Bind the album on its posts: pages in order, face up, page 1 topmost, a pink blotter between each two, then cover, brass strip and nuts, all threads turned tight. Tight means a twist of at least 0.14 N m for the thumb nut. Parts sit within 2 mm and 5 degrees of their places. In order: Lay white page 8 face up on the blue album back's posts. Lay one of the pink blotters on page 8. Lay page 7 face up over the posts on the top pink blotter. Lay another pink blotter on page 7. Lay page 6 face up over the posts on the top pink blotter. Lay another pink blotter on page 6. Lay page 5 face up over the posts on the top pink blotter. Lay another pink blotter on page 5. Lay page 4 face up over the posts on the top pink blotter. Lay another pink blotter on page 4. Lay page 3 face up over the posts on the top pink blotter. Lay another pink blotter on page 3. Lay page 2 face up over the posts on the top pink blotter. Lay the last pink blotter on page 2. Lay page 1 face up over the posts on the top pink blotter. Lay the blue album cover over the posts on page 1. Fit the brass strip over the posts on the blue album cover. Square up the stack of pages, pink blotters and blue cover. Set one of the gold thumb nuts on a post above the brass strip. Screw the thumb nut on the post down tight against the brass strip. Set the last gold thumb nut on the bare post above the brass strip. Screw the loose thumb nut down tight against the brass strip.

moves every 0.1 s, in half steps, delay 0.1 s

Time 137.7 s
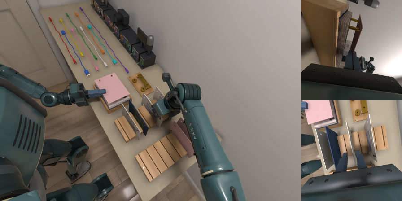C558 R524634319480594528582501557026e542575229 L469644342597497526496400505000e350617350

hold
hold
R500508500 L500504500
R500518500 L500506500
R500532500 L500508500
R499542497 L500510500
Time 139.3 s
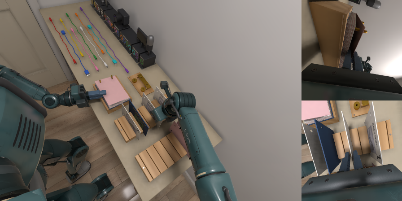C558 R524644318480594528583500556008e542580228 L469647342597497526496400505007e351618350

hold
hold
hold
R500484500 L500500493
R500466500 L502500482
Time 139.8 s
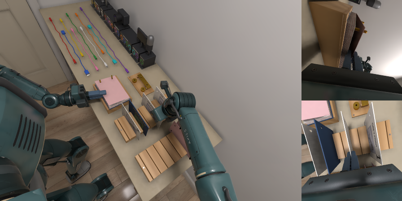C558 R524643318481594528583500556001e542580228 L469647342597497526496400505007e351618350

R500438500 L502498466
R498416499 L504498455
R500402500e506454499 L502498454
R499400502e504450500 L502498459501500498500
R492406505498498503500 L500492474505500491500
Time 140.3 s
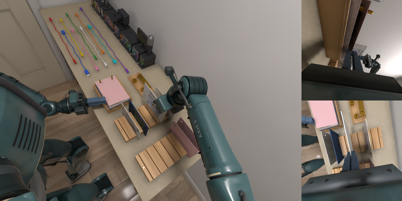C558 R524623318481594528583500556001e543572227 L470647332597497526496400505007e351622344

R482420506496500507500 L496484491511500486500
R461448514491500515500 L494476499517500480500
R441472520485500521500 L490470501521498473519
R429490524481500526500 L490468501521498470500e517504511
R424496524481500531500 L488468500522500471500
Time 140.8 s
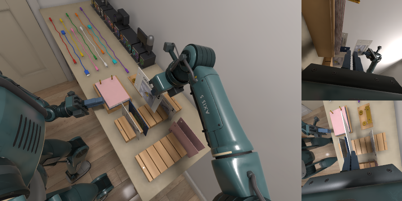C558 R514607322469593519581516556001e543564235 L468641330594476525478403490013e353624343

R421498524481500531500 L488468500522500471500
R419498525479500530500 L488470500522498471500
R421498524479500530500 L489470498522498471500
R423496525482500529500 L488468500522500471500
R429496524483500527500 L487470499521500473500
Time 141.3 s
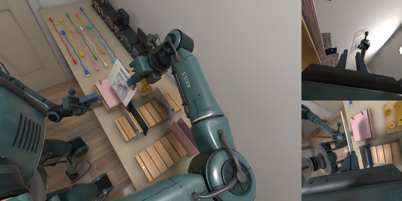C558 R490606329441581501571551549001e537569254 L465631330581444517451419468026e358625345

R438496520485500524500 L488470497521498473500
R458496514489500517500 L496468500517498476500
R478498505495500509500 L507464500514500481500
R492500502 L522460502509500489500e522502514
L531460503503500495500e520502513
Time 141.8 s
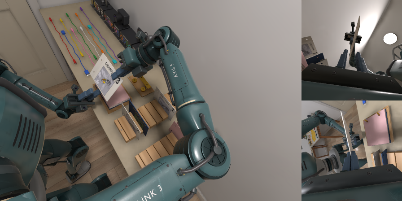C558 R480605332431572494563564544001e533572261 L464623330569428508438435457026e362627346

L527470502501500498500e515502507
L518482502
L508492503
hold
hold
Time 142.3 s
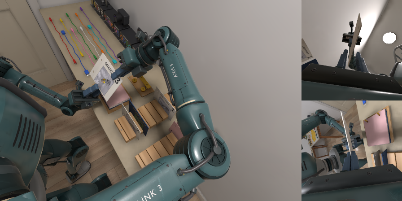C558 R480605332431572494563564544001e533572261 L469617330568427507437436456026e366627348

L500500500500500500474
hold
hold
hold
hold
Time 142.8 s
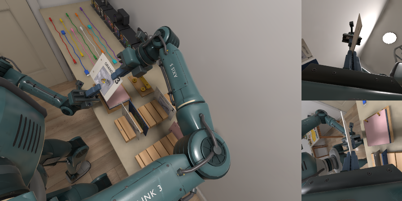C558 R480605332431572494563564544001e533572261 L469617330568427507437436456002e366627348

hold
hold
hold
R500500500500502500525
hold
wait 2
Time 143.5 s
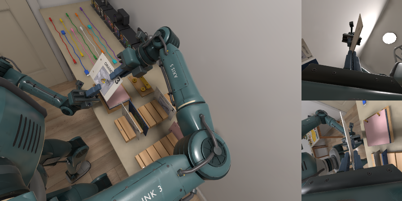C558 R480605332431572494563564544018e533573261 L469617330568427507437436456001e366627348

hold
hold
R509492501 L497506501499500502500
R525474501 L490516501498500503500
R529468502 L489524503492500509500
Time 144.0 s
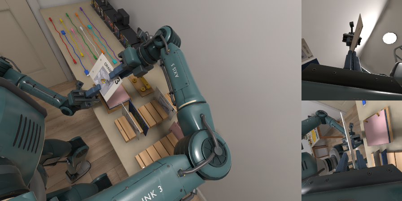C558 R481604332431572494563564544026e533572261 L469618330569428508437435457001e365627348

R520480503 L497524505488500516500
R506492501 L506522509485500521500
L508526510480502525500
R497502501 L507528511479502527500
R493506503 L507528511479500527500e481488505
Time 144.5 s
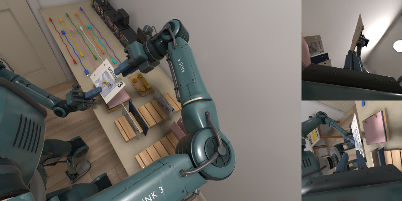C558 R485600332431572494563564544026e533570261 L469625332581444516450419468001e360626347

R480518506500498496500 L507528511479500527500
R461534514503498492500 L507530511479502527500
R445546520504498490500 L505530510480502525500
R436556524503498488500e479506530 L505530510481500526500
R430560525504498486500 L505530510479500527500
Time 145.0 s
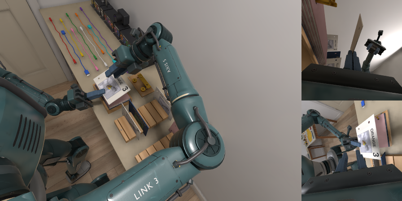C558 R475608336435576494566559546026e531572265 L471633335592469524472405486001e355623347

R429560524506498487500 L505528508479502527500
R431558523505498489500 L503526507483502524500
R436554524505498489500 L503522507485500521500
R448546520505498489500 L501516506489500514500
R464530513503500492500 L502508501
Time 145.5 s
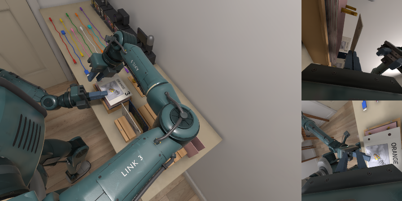C558 R456624342445583496571549550026e522575276 L472640337596495526494400504001e351620346

R481516507 L502504501499500502500
R493506503501500498500
hold
hold
hold
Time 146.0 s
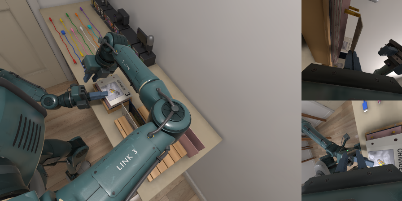C558 R453628343447585497573547550026e519576279 L472641337597497526496400505001e351620346

R512500491501498503500 L497500505
R528500482503498507500 L491500511
R552498469504496512500 L490500513
R572496455505492515500 L489502514
R582496447506492520500 L489504514
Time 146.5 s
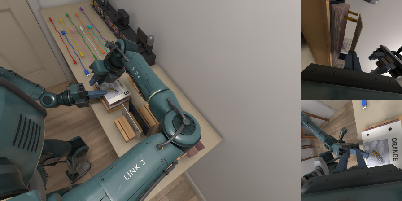C558 R464627337441581498567550554026e527579269 L470641340597497525496400505001e349618348

R583496445507490523500 L491508511
R585494447507490523500 L496512507
R585494447507492523500 L499516502
R586496445506494520500
R587498446507496516500 L500504500
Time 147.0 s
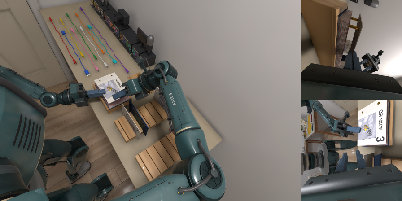C558 R485626324427568498552559562026e535584252 L469644342597497526496400505001e349617349

R588500449507498507500
R590504450507500500500
R591508448506504490500
R593512449507508481500
R593512452510510473500e513472433
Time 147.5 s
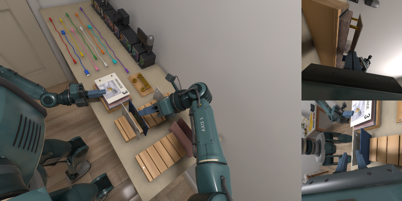C558 R510627310427568504553554566026e540585235 L469644342597497526496400505001e349617349

R590514452510510469500
R587516455509512466500
R585516458508512465500
R586514459508512465500
R585514458508510465500
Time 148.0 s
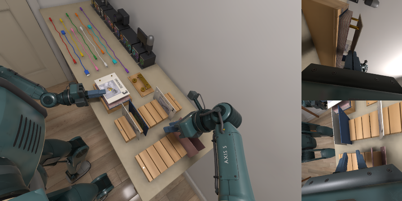C558 R535631297452586518573528562026e542578216 L469644342597497526495400505001e349618349

R586512456509510466500
R585510458508510468500
R565508467506506475500
R540506480504504486500
R518504490503502492500
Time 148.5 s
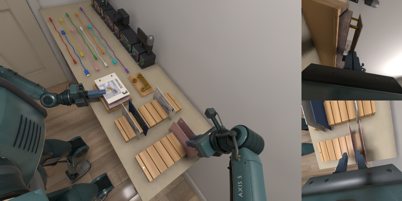C558 R556634287478594528582502557026e540576203 L469644342597497526496400505001e349618349

hold
hold
R500500500
R500502500
R500508500 L500504500
R499518502 L500506500e504500505
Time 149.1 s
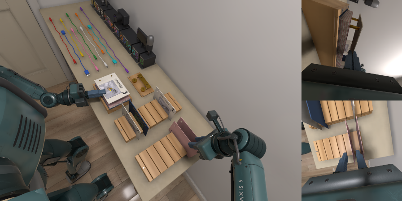C558 R557634287481594528582500557026e539575201 L469644342597497526495400505001e349618349

R499532502 L500506500e507500504
R500540500 L500508500
R500534500 L500508500
R502524501 L500506500
hold
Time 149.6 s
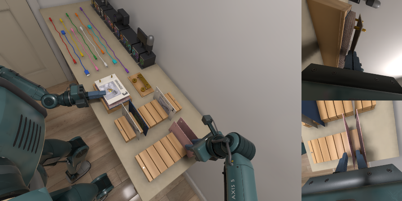C558 R557643287481594528582500557026e539578202 L469646342597497526496400505001e350618349

hold
R497500501499500502474 L500500500500500500510
L500500500500500500507
R500500500500500500500
hold
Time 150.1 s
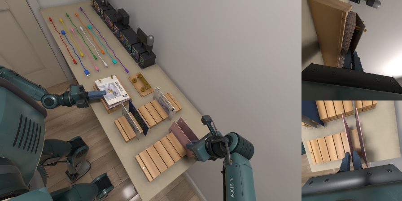C558 R557644287480594528582501557007e539579203 L469647342597497526496400505006e350618349

hold
hold
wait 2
R500488500 L500500493
R500470500 L501500484
R500442500 L503498469
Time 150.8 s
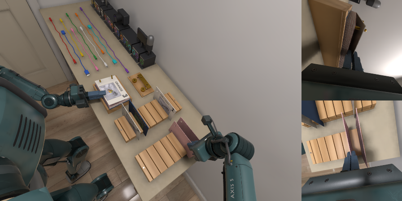C558 R557643287481594528582500557001e539578202 L469647341597497526496400505006e350618349

R500420500 L505498458
R500408500e503464495 L504500455
R499404502 L504500460
R495408504499500502500 L502498473501500498500
R485416509498500503500 L499496486503500495500
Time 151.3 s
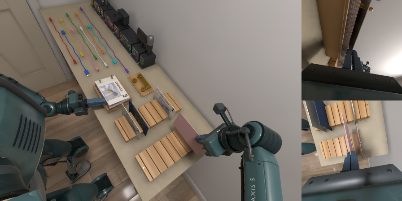C558 R557621287481594528582500557001e540571201 L470646331597497526496400505006e351623343

R465440523495500509500 L496488495509500489500
R443466535492500514500 L494480501513500482520
R426486544488500516500 L493476503516500477500
R417496550487500518500 L492472502521498473500
R414498552488500519500e509498562 L490468501522498471500
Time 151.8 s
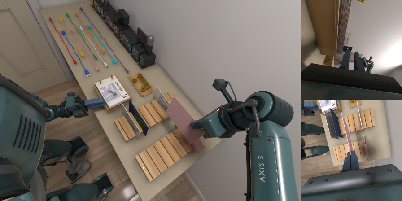C558 R545607294472594522582511556001e542567209 L469642329595482525483402495019e352624343

R414500552488500519500e506500563 L488470500521500473500
R414498552488500519500e503500563 L487470502521500473500
R412500551487500520500 L488472500521498473500
R414498552487500520500 L488470500521498473500
R414498552488500519500 L488470500520500472500
